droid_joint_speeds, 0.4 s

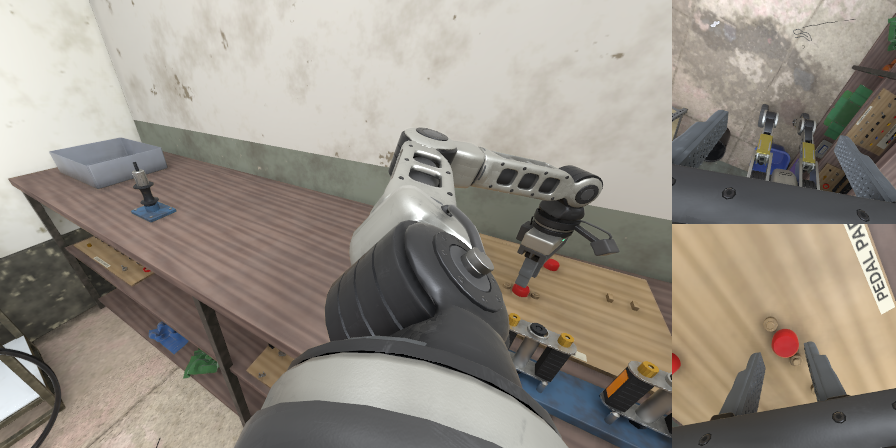R joints 125 86 68 77 85 79 55, -217 -621 57, 0 0 -100, 61 79 0, 42. L joints 136 21 -114 76 -48 97 -132, 452 109 357, 0 0 -100, 0 -100 0, 110. Torso joints 411. Base. Head -74 32. Camera 64 -87 457, 23 -82 -52, -96 -27 0

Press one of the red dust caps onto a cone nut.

[0.05, 0.02, 0.07, 0.00, -0.02, -0.12, -0.01, 0.62, 0.00, 0.00, 0.00, 0.00, 0.00, 0.00, 0.00, 0.00, 0.000, 0.000, 0.000, 0.000, 0.00, 0.00]
